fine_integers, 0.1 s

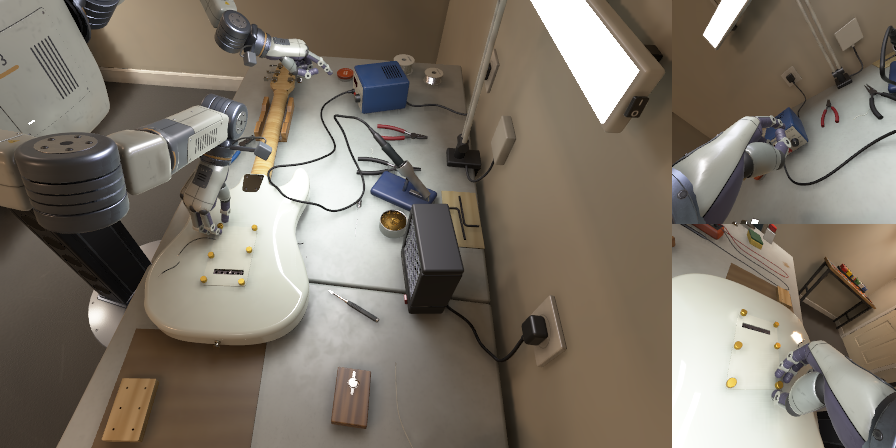R 404 -12 82, 1 0 -100, -20 -98 0, 17, tips 15 31 125, 24 63 126, 6 63 126, -10 40 66, -21 39 59. L 429 465 138, 32 20 -93, -79 -48 -37, 0, tips 33 -78 94, 29 -110 121, 5 -40 64, -10 -37 59, -22 -37 54. Base. Camera 791 -405 716, -19 58 -79, 95 31 0
40442,-1190,8193,31236,-3154,105,1669,1503,3114,12469,2402,6258,12573,615,6309,12562,-977,4029,6558,-2121,3926,5920,42938,46478,13758,-24386,13657,-2644,0,3295,-7814,9445,2924,-11036,12103,532,-4039,6400,-1002,-3731,5897,-2194,-3715,5404,0,0,0

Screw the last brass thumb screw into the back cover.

40401,-1239,8175,31003,4966,53,1676,1493,3122,12470,2400,6265,12572,613,6353,12579,-983,4021,6555,-2091,3930,5871,42948,46435,13792,-24382,13659,-2647,0,3324,-7832,9478,2915,-11075,12074,530,-4040,6391,-1007,-3739,5884,-2170,-3703,5438,3,-9,-2
